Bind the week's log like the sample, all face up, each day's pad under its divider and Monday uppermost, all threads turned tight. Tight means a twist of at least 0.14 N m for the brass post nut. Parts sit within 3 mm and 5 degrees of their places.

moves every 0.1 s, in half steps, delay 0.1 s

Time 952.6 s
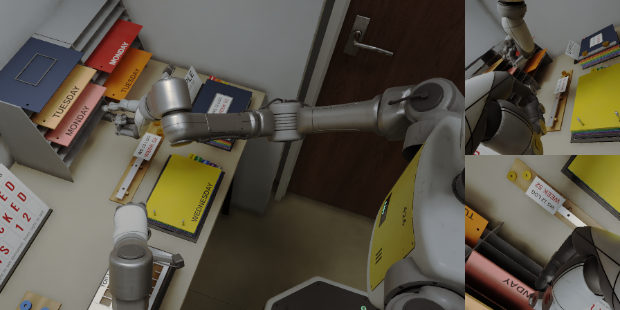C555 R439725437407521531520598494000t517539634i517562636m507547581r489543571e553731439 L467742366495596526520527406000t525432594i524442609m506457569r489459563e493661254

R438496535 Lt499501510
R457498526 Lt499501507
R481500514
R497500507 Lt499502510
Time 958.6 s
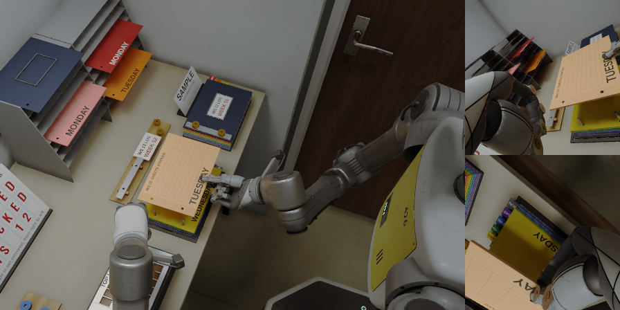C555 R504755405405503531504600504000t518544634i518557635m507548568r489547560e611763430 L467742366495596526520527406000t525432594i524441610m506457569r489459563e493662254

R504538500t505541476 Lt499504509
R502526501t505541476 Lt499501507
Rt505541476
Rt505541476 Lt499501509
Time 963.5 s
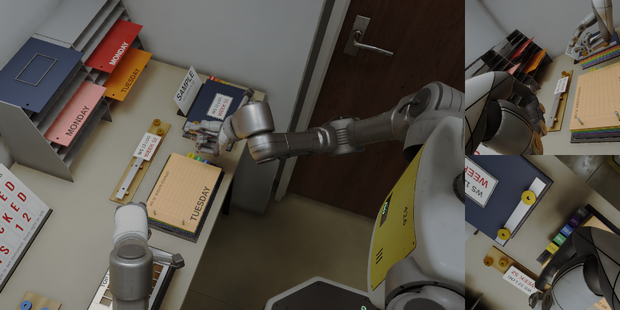C555 R487748446407523530522597493000t517539634i518562636m507546577r489543571e599752450 L467742366495596526520527406000t525433594i524441610m506457569r489459563e493662254

R442486610503500503500m500500502e474460548
R446490605m500501502e472462542
R448496600e470464535
R448502593498502499500 Lt499500509
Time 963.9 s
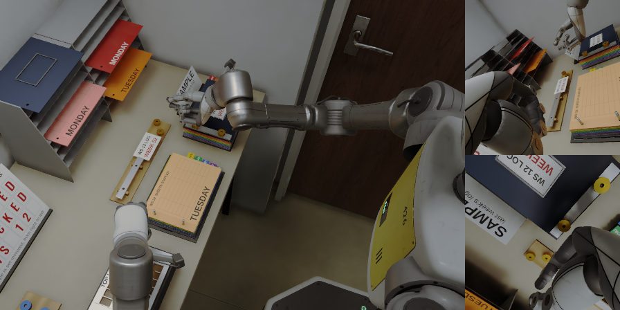C555 R477746466407522530521598494000t517539634i518562636m507546579r489543571e595746457 L467742366495596526520527406000t525433594i524442610m506457569r489459563e493662254

R451510586
R454516580500500496500 Lt499502510
R455520577500500496500
R460518570500500496500e456468508
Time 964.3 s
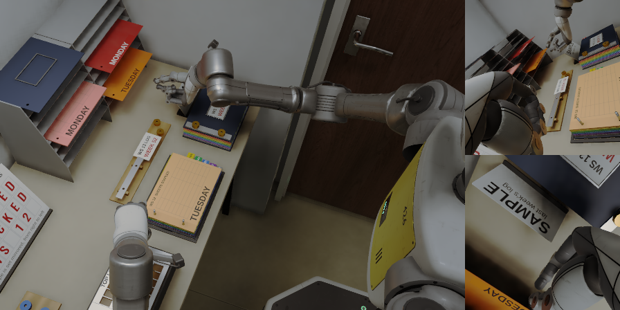C555 R465749486408524530523597492000t517539634i518562636m507547580r489543571e586736464 L467742366494596526520527406000t525432594i524441610m506457569r489459563e493661254

R468516556500500496500e461476501
R478512538
R490506520
hold
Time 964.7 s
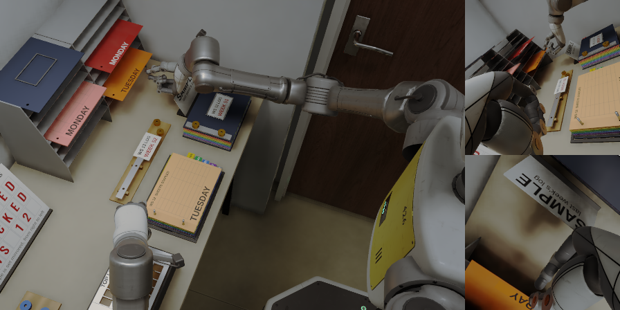C555 R459752496408526529525597492000t517539634i518562636m507547580r489543571e581733465 L467742366495596526520527406000t525432594i524442610m506457569r489459563e493661254

hold
hold
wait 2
Lt499504509
R502498496 Lt499502508
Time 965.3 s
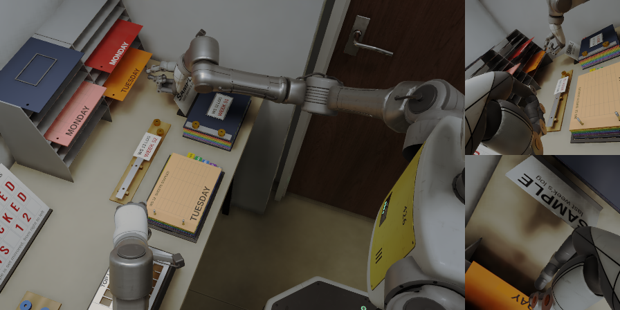C555 R459752496408526530525597492000t517539634i518562636m507547580r489543571e581733465 L467742366495596526520527406000t525432594i524442610m506457569r489459563e493661254

Lt498505510
Lt499501507
Lt499501509
Lt499502510
R492504499499500502500 Lt498504511
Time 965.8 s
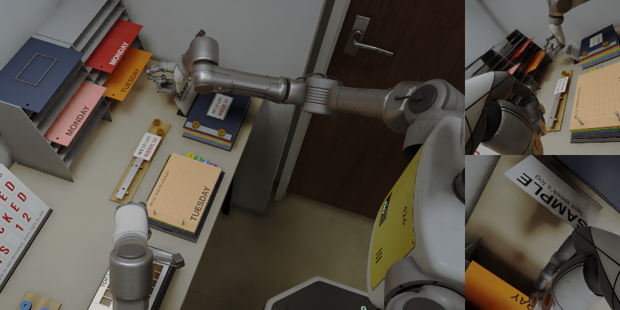C555 R459752495408526530525597492000t517539634i518562636m507547580r489543571e581733465 L467742366495596526520527406000t525432594i524442609m506457569r489459563e493661254

R477512497502500505500 Lt499501509
R471516497503500508500 Lt498504510
R470512499 Lt499501509
R475506503500502504500 Lt498504510
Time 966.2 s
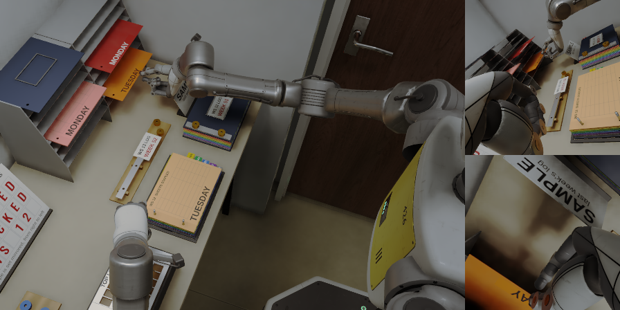C555 R454755495407522530521597493000t517539634i518562636m507547580r489543571e578733463 L467742366495596526520527406000t525432594i524442609m506457569r489459563e493661254

R479500504 Lt499501509
R483498504 Lt499502510
R485496505 Lt499502508
R490498502 Lt498504510
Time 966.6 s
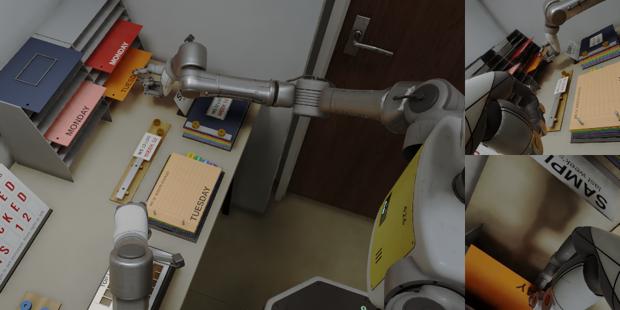C555 R449755496407521531520598493000t517539634i518562636m507547580r489543571e574732461 L467742366495596526520527406000t525433594i524441610m506457569r489459563e493661254

Lt499501507
Lt499500509
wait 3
Rt500502500i500498500
Rt501504500i500495500
Ri500495500
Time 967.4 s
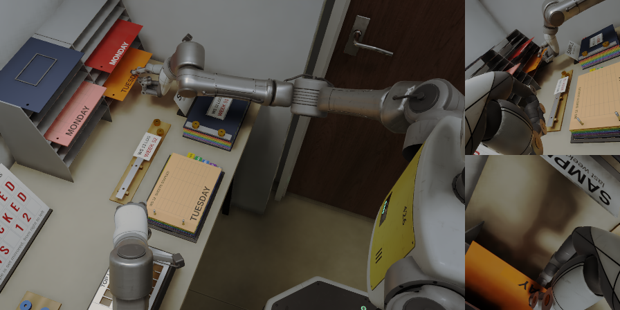C555 R448755497407521531520598493000t517540634i518561636m507547580r489543571e573731461 L467742366495596526520527406000t525432595i524441610m506457569r489459563e493661254

Rt501504500i501495499
Rt500502500
Rt501511496i502487495m500500499r500500499
Rt503528487i505472486m500500497r500500497
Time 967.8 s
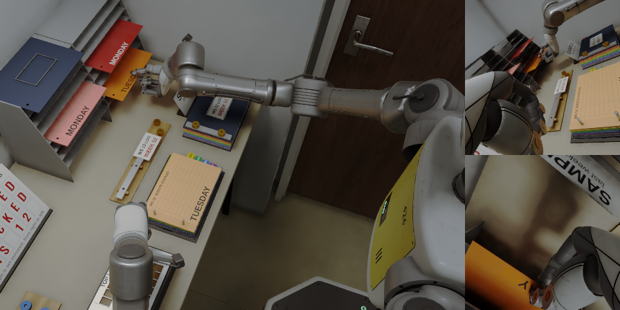C555 R448755497407521531520598493000t517543634i518556635m507547580r489543571e573731461 L467742366495596526520527406000t525432595i524441610m506457569r489459563e493661254

Rt506541476i509460474
Rt505541475i509460473m500500496r500500497 Lt499503510
Rt505540476i509460473m500500497r500500497 Lt499501506
Rt505539476m500500497r500500497 Lt499502506
R512494496501500498500t505539476i509459472m500500497r500500497 Lt499503508
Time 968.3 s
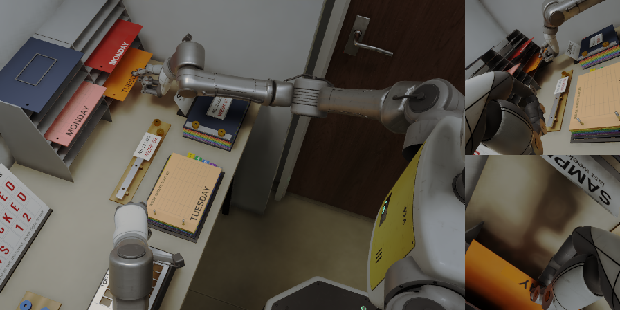C555 R448755497407521531520598493000t518545633i518556635m507547575r489543567e573731461 L467742366495596526520527406000t525432595i524442610m506457569r489459563e493661254

R527488492t505539477m500500497r500501497 Lt498505510
R550482484500498496500t505538477m500500497r500501497e533516509
R570476477t505538477m500500497r500501497 Lt499501508
R588476471t505538477m500500497 Lt499500509
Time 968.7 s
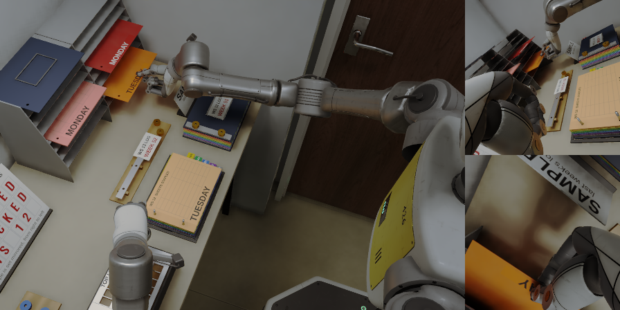C555 R454754495408523530522597493000t518546633i518556635m507547572r489544563e577733463 L467742366495596526520527406000t525433594i524442610m506457569r489459563e493661254

R600476468501500503500t505538477m500501497r500501498
R604478467t505538477e588532508 Lt499502510
R605478466500500504500t505538477r499502499e586530501 Lt498505510
R591484453t505538477m500501499e574528494
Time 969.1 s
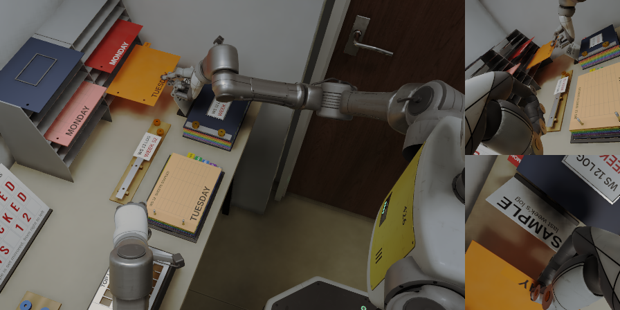C555 R473749488407523530522597493000t518545633i518556635m507548569r489545561e595739466 L467742366495596526520527406000t525432594i524442610m506457569r489459563e493661254

R572490437503500503500t505538477e556528484 Lt499501509
R549496418t505538477e531530472 Lt498504510
R534500402503500503500t505538477e513534462 Lt499502510
R526504394t505538477e501536455 Lt499501509
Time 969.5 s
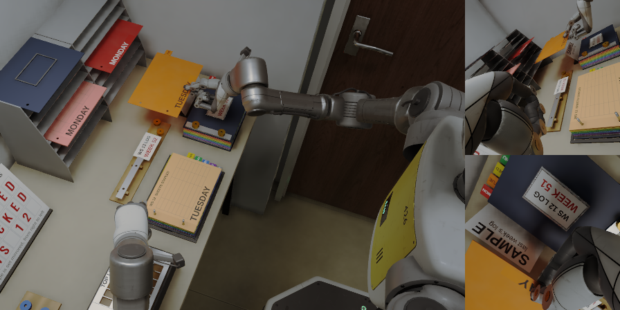C555 R489747475407521530520598495000t518545633i518556635m507549568r488547560e608745463 L467742366495596526520527406000t525432594i524442610m506457569r489459563e493662254

R523506393503500503500t505538477e497536449 Lt499502510
R523506393t505538477e494534448 Lt499501509
R523504393503500503500t505538477e492532445 Lt499503510
R525506393t505538477e492530445 Lt499503508
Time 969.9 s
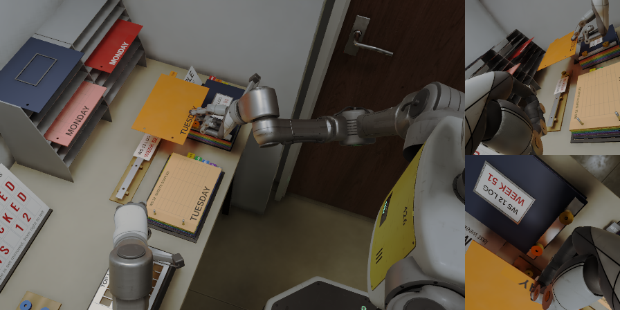C555 R494748453407518531518598496000t518545633i518556635m507549568r488547560e608753453 L467742366495596526520527406000t525432595i524441611m506457569r489459563e493662254

R525506393504498502500t505538477e491528442 Lt498505510
R524506395504498502500t505538477e490526440 Lt499501506
R524504395t505538477e488524439
R523506397501500503500t505538477e488522439
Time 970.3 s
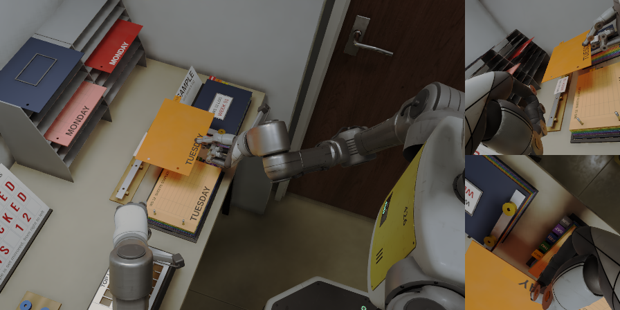C555 R499750428406516531517599499000t518545633i518556635m507549568r488547560e607760437 L467742366495596526520527406000t525433594i524442610m506457569r489459563e493661254

R523508397503500503500t505538477e491522438
R521514413t505538477
R515524437t505538477
R510534465t505538477
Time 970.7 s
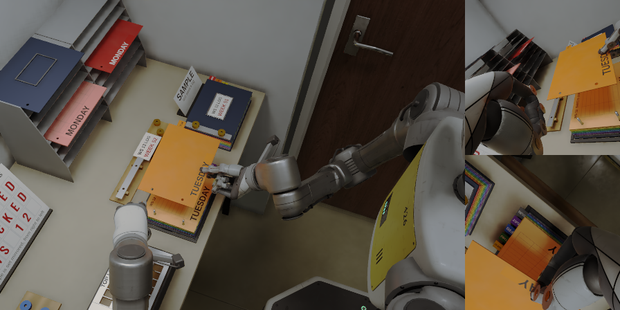C555 R503752408406514532516599501000t518545633i518556635m507549568r488547560e606764426 L467742366495596526520527406000t525433594i524442610m506457569r489459563e493662254

R505540487t505538477 Lt499501507
R503538497t505538477
R504534502t505538477
R504522502t505538477
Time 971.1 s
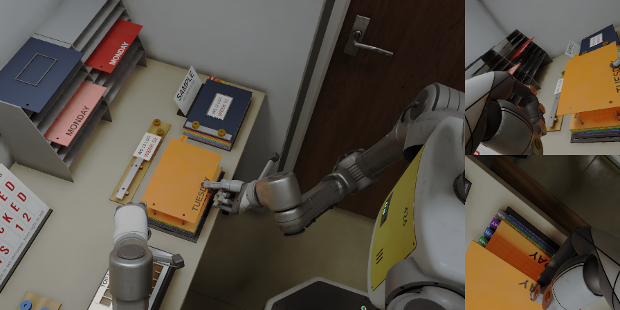C555 R504760405406514532515599501000t518545633i518556635m507549568r488547560e609764426 L467742366495596526520527406000t525433594i524442610m506457569r489459563e493662254

Rt505538477
R502500501t505538477
Rt505538477
Rt505538477
Rt505538477
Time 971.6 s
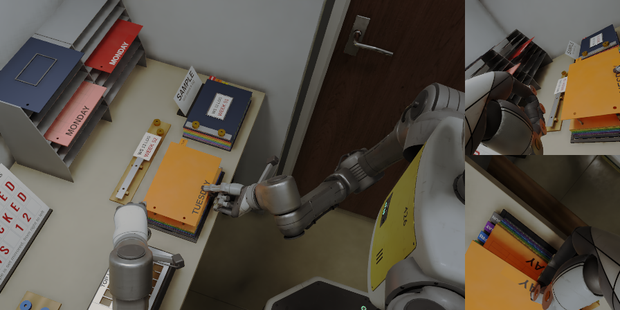C555 R504763405406515531516599501000t518545633i518556635m507549568r488547560e611764426 L467742366495596526520527406000t525432594i524442610m506457569r489459563e493662254

Rt505538477
R504496502t505538477 Lt499501508
Rt505538477
Rt505538477
Rt505538477
R502498501501500503500t505538477 Lt499501509
R502500501503500499500t505538477 Lt499503510
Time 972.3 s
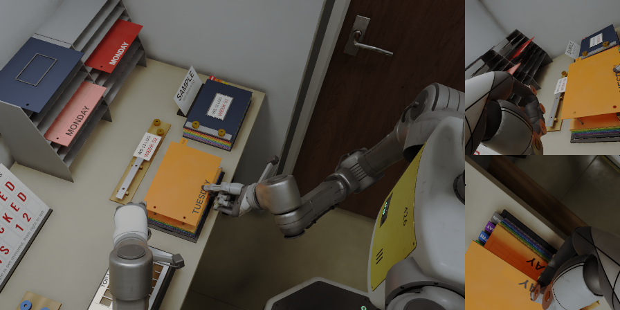C555 R504763405406514531515599501000t518545633i518556635m507549568r488547560e611764426 L467742366495596526520527406000t525432594i524442610m506457569r489459563e493662254

R500506500503502493500t505538477 Lt498504510
R496510498505502489500t505538477 Lt499502509
R498510499504502491500t505538477 Lt499503510
R502512501t505538477 Lt499501509
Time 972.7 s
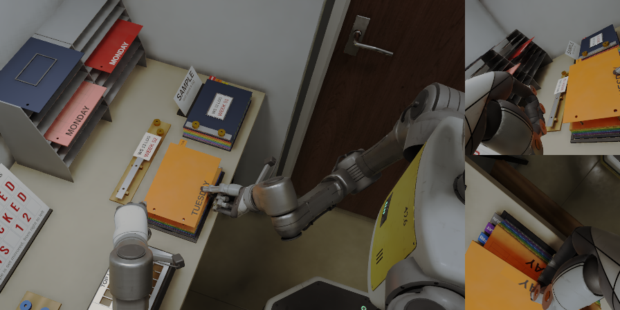C555 R503765405407519533521598503000t518545633i518556635m507549568r488547560e608764425 L467742366495596526520527406000t525432594i524442610m506457569r489459563e493662254

R502516501t505538477e507502494 Lt499503510
R504518502t505538477 Lt498505510
Rt505538477
R502502501t505538477 Lt499502509
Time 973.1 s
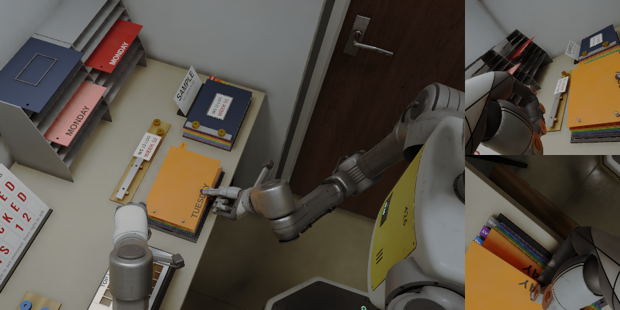C555 R504768405408519533522598503000t518545633i518556635m507549568r488547560e610765425 L467742366495596526520527406000t525432594i524442610m506457569r489459563e493662254

Rt505538477 Lt499501507
Rt505538477 Lt499501509
R502498501498500499500t503526487i506471484 Lt499502507
R502498501489500495500t500506498i501493498 Lt498504511
